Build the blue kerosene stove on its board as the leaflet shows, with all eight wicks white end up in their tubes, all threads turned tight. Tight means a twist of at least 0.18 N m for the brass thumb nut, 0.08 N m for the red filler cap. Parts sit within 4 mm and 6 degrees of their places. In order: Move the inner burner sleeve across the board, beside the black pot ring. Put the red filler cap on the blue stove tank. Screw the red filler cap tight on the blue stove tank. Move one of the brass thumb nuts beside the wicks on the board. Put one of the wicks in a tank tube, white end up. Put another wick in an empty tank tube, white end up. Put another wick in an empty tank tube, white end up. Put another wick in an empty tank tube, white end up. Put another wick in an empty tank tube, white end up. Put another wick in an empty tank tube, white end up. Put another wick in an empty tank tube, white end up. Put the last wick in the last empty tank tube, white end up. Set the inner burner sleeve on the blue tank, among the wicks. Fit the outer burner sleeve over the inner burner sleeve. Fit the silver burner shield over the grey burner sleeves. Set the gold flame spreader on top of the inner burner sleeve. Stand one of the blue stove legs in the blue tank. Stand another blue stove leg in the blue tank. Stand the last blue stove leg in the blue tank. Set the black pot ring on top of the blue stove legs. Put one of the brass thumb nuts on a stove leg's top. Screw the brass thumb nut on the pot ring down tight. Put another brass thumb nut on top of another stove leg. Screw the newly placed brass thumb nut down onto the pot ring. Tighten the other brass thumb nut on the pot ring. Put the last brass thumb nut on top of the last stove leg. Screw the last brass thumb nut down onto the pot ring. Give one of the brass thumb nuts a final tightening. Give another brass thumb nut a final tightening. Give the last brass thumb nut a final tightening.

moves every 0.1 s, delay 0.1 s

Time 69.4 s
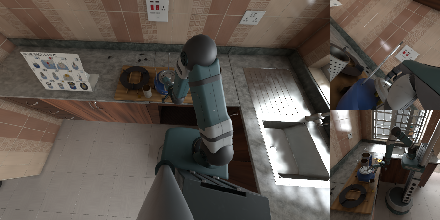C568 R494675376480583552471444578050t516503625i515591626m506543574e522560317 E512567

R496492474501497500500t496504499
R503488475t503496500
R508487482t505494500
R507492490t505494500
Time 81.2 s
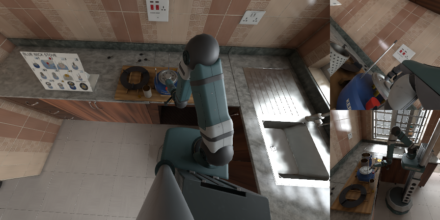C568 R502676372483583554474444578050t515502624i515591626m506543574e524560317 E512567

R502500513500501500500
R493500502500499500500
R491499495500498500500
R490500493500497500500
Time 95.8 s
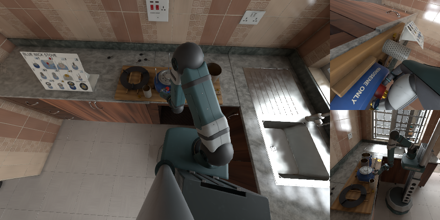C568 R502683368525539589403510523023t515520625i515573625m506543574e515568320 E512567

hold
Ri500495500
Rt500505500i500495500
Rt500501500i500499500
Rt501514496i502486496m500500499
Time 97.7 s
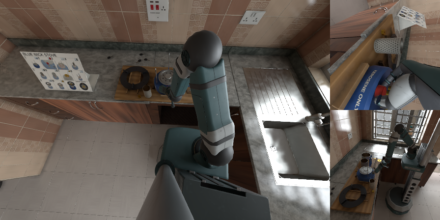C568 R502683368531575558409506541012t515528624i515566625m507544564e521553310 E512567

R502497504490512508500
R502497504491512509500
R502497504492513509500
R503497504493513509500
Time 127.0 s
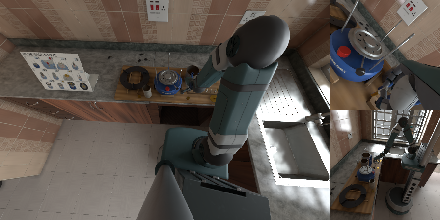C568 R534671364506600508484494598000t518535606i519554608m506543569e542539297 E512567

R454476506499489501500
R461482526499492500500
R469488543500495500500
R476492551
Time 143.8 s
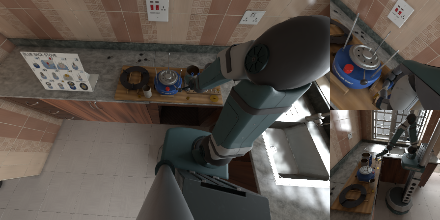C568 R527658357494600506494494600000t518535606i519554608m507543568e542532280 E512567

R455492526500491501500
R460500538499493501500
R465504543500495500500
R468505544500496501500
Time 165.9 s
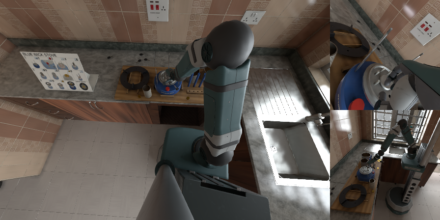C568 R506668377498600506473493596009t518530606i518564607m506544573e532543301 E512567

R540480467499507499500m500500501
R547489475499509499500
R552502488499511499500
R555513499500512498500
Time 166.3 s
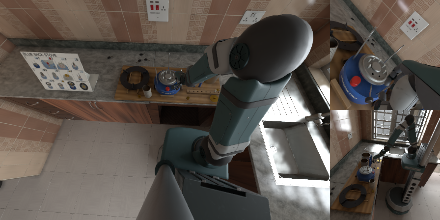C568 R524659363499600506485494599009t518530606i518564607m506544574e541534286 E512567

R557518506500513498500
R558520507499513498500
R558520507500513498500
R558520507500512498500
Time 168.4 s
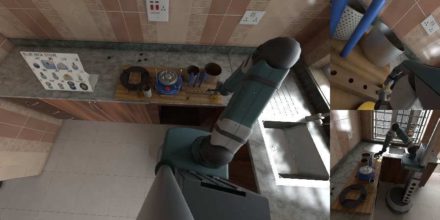C568 R601693369508600503538494592008t518531607i518563608m506544574e575560313 E512567

Rt500502500i501495500
Ri501495500
Rt500501500
Rt500502500i500495500
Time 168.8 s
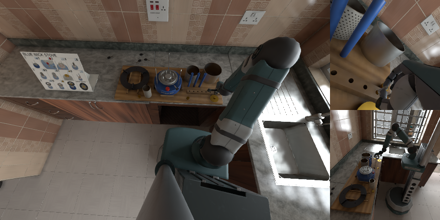C568 R601693369508600503538494592000t518535607i519557608m506544574e575560313 E512567

Rt500500499i500499499
R500499500m500500497
R500492500t500502498i500497498
R499483500i500497499m500500497
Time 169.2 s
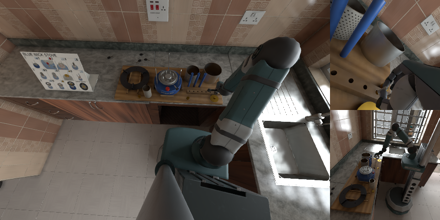C568 R601693369508600503538494592000t517535606i519555608m506544574e575560313 E512567

R493474497500499500500m500500497
R486468495500498500500m500500497
R476464493500496500500
R466464492500494500500
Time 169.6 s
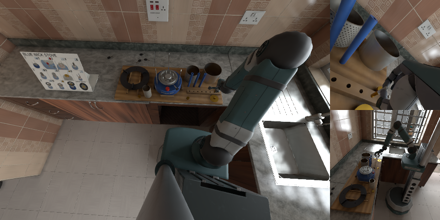C568 R598683368508600504537494593000t517535606i519554608m506544569e571552307 E512567

R457469493499491500500
R452477494499489500500
R448483497500488500500
R446486498500488501500
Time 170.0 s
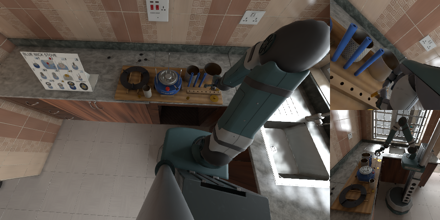C568 R582670366508600504525494597000t517535606i519554608m506544568e561541297 E512567

R444487498499487501500
R444487498499487501500
R443487498500487501500
R443488498500486501500
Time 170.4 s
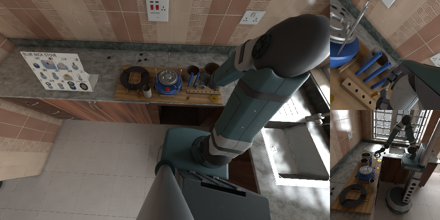C568 R560664365508600505507494600000t517535606i519554608m506544568e551536291 E512567

R443487498500486500500
R443487498500486501500
R442487498500486501500
R442488498500486501500
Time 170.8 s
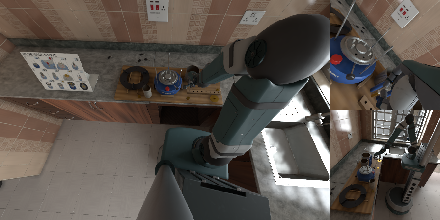C568 R535658364506600507485494599000t517535606i519554608m506544568e542533284 E512567

R443490502500486501500
R445494508500488501500
R457505523499492501500
R471516536
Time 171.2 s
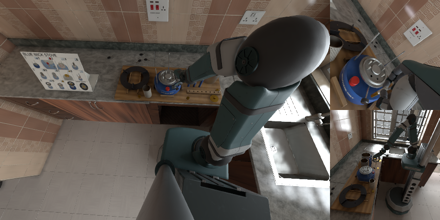C568 R516655365505600508469494595000t517535606i519554608m506544568e538533284 E512567

R484522542
R492522539501501500500
R497520526
R499517514
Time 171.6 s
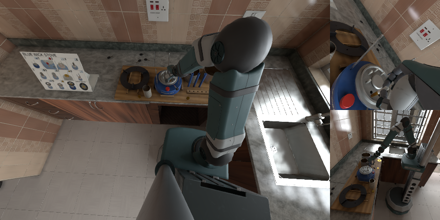C568 R509662380505600507467495594000t517535606i519554608m506544568e533541298 E512567

R500511506
hold
R500500501
hold
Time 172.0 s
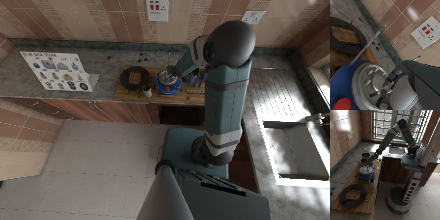C568 R508667384504600508467494594000t517535606i519554608m506544568e532545304 E512567

R500501500
R499504501
R499508501
R499512501
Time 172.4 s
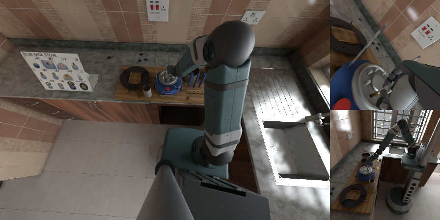C568 R508668385504600508467494594000t517535606i519554608m506544568e532546305 E512567

R500515501
R500516500
R500515500
R500509500
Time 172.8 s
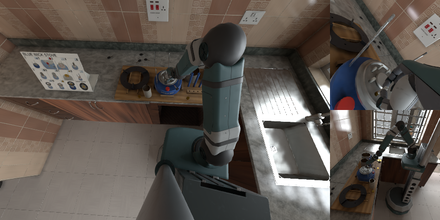C568 R508674385504600508467494594000t517535606i519554608m506544568e531549308 E512567

R500503500
Rt501502500
hold
Rt501501500
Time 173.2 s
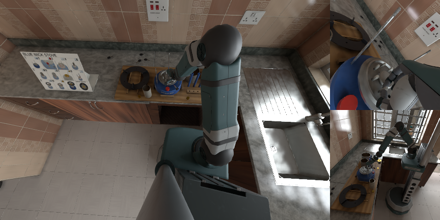C568 R508676385504600508467494594000t517535606i519554608m506544568e530550310 E512567

Rt500501500i500499500
Rt500499499i500501500
Rt500497500i500503500
Rt499495500i499506500
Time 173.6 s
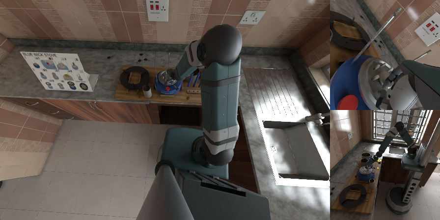C568 R508676385504600508467494594000t518534606i519554608m506544568e530550310 E512567

Rt500493502i499509500m500500502
Rt500498500i499507500
Rm500500502
R500499499m500500502
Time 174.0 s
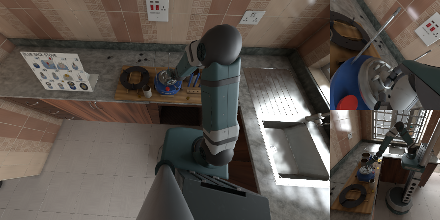C568 R508676385504600508467494594010t517528607i518563608m506544570e531550310 E512567

R500493495500500500500t500501500m500500504
R501487489m500499503
R502481477500499500500m500500502
R506480466m500500501
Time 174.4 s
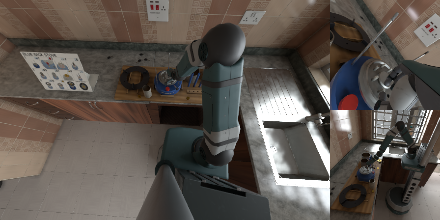C568 R508673383504600508467494594009t517530606i518564608m506544573e531548307 E512567

R518483464500500499500
R532490467501502497500
R543497475501504496500
R547502482501505496500
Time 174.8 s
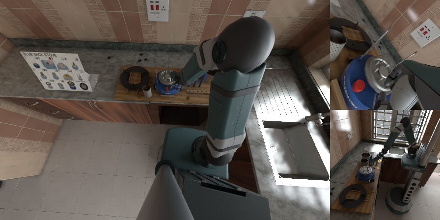C568 R517666367507599509468493594009t517530607i518564608m506543574e537538294 E512567

R548504486501506496500
R548504486501506495500
R548504487501506495500
R547504488501507495500
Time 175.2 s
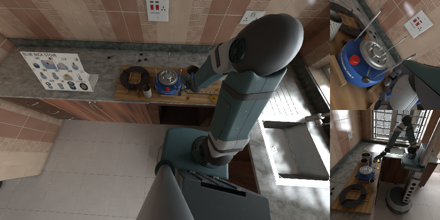C568 R534668361512599510474493596009t517530607i518564608m506543574e542537293 E512567

R547504488501508496500
R546504488501508496500
R545504488501507495500
R545505487500507495500
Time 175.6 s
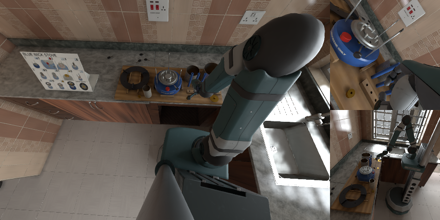C568 R552669356519598510484493599009t517530607i518564608m506543574e548537292 E512567

R545504488500508495500
R544504488500508496500
R544504488499508496500
R544504489499508495500
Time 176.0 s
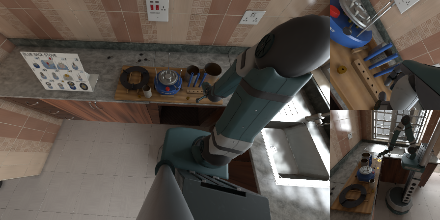C568 R572671350526596507496493600009t517530607i518564608m506543574e557537292 E512567

R546506493500508495500
R548510498500508496500
R546517510499506497500
R541522523499504497500
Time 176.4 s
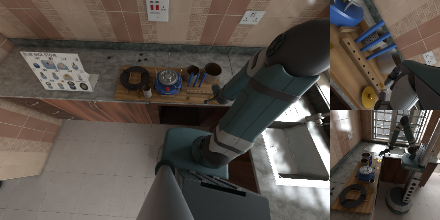C568 R588674348531595504506494600009t517530607i518564608m506543574e563540294 E512567

R535525532500503498500
R531526536500502499500
R527525535
R522523532500501500500
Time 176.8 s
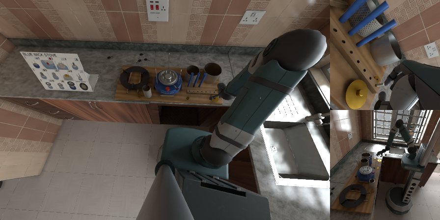C568 R603684359534594501510495599009t517530607i518564608m506543574e573551305 E512567

R514520522
R507517512
R502510504
hold
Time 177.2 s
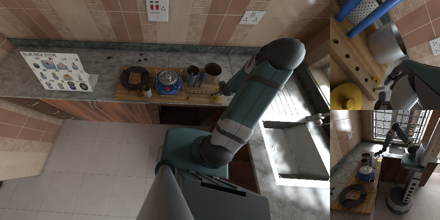C568 R610692369533594501511495599009t517530607i518564608m506543574e578560312 E512567

hold
hold
Rt500505500i500495500
hold
hold
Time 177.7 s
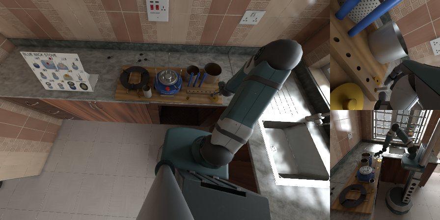C568 R610693369534594501511495599006t517532607i518562608m506543574e578561313 E512567

Ri501495500
Rt500501500i501495500
Rt500497500i501495500
Ri500495500
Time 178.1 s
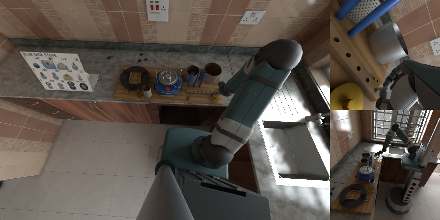C568 R610693369534594501511495599000t517535607i519557608m506544574e578561313 E512567

Rt500500499i500499499
Rt500502499i500499499m500500497
Rt500504499i500499499
R500496500m500500497
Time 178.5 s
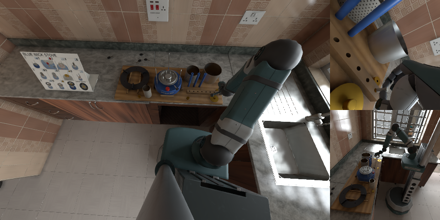C568 R610693369534594501511495599001t517533606i519554608m506544574e578561313 E512567

R500487500m500500497
R498477499i501498499m500500497
R496470497
R484469496500497500500t501502499
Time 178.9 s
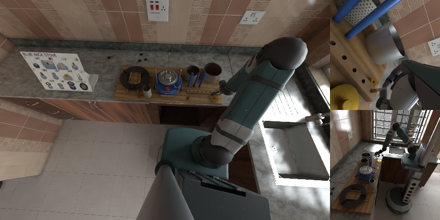C568 R610688369534594501511495599000t517534606i519554608m507544569e576557310 E512567

R467473495500494500500
R454478494500491500500
R449480494500490500500
R447481495500489500500
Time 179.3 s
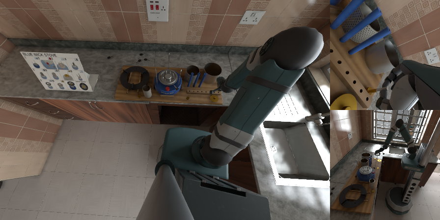C568 R595675367534594505501494600000t518535606i520554608m507544568e565545301 E512567

R447482495500488500500
R446482495500488500500
R446481496500488501500
R445481496499488501500
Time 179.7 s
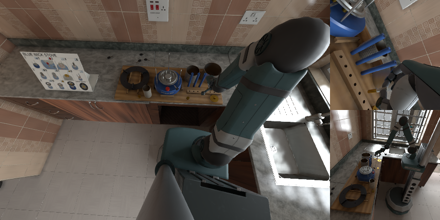C568 R576669365533594510487494599000t518535606i520554608m507544568e557540296 E512567

R445482495499487501500
R445482495500486501500
R445481495500486501500
R445482495500486501500
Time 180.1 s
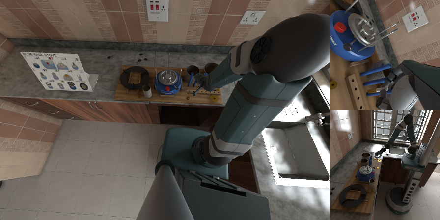C568 R555661363531594516469494595000t518535606i520554608m507544568e548534287 E512567

R445482495500486501500
R444482496500486501500
R444482497499486501500
R449490508499488501500
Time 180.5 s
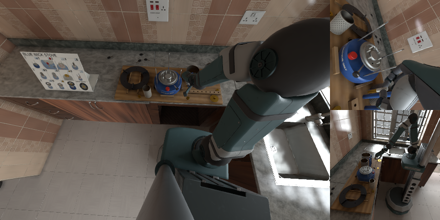C568 R533653361527594522450494587000t518535606i520554608m507544568e542531278 E512567

R458503524500492501500
R470515539500496501500
R484523546
R493526546500501500500
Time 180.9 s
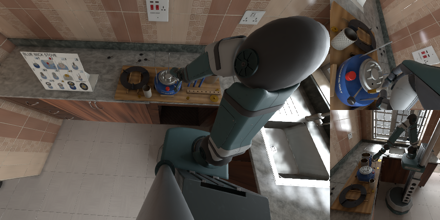C568 R516654373524594524440495580000t518535606i520554608m507544568e536536290 E512567

R497525543501502501500
R498523534501502501500
R499520522
R500514511
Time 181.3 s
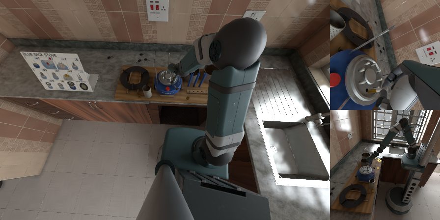C568 R515663387524594523442495581000t518535606i520554608m507544568e534543302 E512567

hold
hold
hold
R500501500
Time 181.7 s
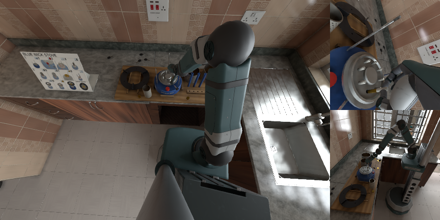C568 R515667390524594524442494581000t518535606i520554608m507544568e533546306 E512567

R500503500
R500506501
R500510501
R500514501
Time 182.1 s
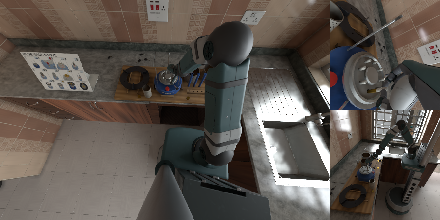C568 R515668390524594524442494581000t518535606i520554608m507544568e533547307 E512567

R500516500
R500517500
R500512500
R500506500
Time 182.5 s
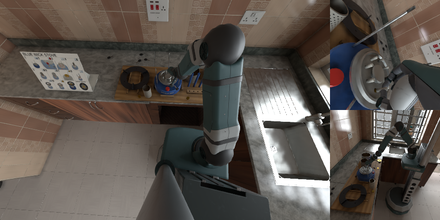C568 R515674390524594524442494581000t518535606i520554608m507544568e532551311 E512567

hold
hold
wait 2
Rt500499500i500499500
Rt500498500i500502500
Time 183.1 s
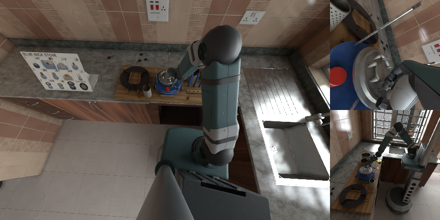C568 R515676390524594524442494581000t518535606i520554608m507544568e532552312 E512567

Rt500496500i500505500
Rt500493500i499510499m500500502
Rt500496500m500500504
Rt500499500i499505500m500500504
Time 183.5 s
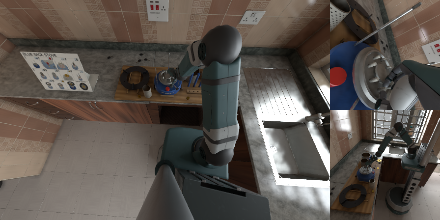C568 R515676390524594524442494581008t518529606i519561607m507544569e532552312 E512567

Rt500502500m500500503
R499496500m500500502
R497490501i499500500
R493484502500499500500
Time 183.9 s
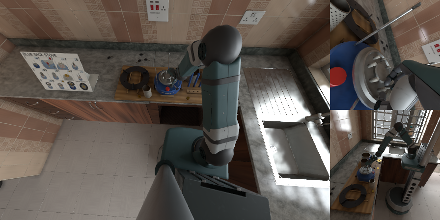C568 R515675390524594524442494581009t518530606i518564608m507543573e532551311 E512567

R487479504500498500500m500500501
R485479504500497500500
R488483503
R492489502500498500500
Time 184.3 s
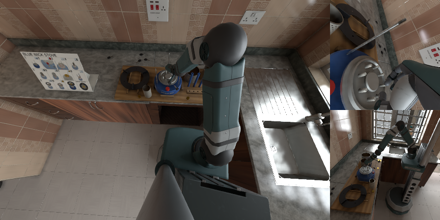C568 R510668392523594524440494580008t518530606i518564607m507543574e531548307 E512567

hold
hold
R500500500
hold
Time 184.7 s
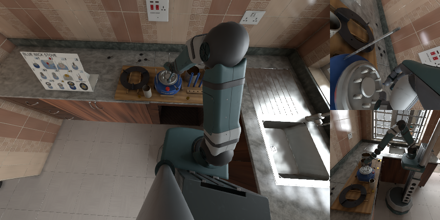C568 R508665393523594525439494579008t518530606i518564608m507543574e531547306 E512567

Rt500499502i500501503
Rt500494508i499509511m499501510
Rt501480517i499523517m498514535
Rt501466516i502535513m499544548
Rt500468509i506531505m499558539
Rt498476501i505515501m500543519
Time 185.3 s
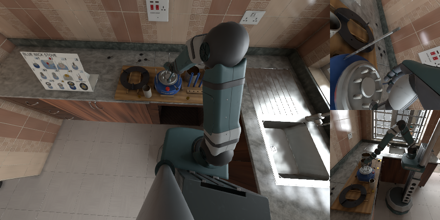C568 R508665393523594525439494579060t519505624i518594625m504567617e531547306 E512567

Rt497488499i505506500m502525502
Ri503502500m502511499
hold
Rt499500500i501502499
